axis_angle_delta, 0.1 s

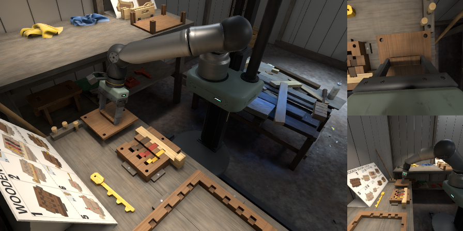R 585 -75 58, 31 0 -95, -1 -100 0, 83. Base. Camera 911 508 622, -58 -49 -66, -68 73 6

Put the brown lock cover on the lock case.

position: -0.1 4.4 1.9; rotation: -0.83 0.52 0.19 0.1; gripper: 7.3
base: 0.0 0.0 0.0
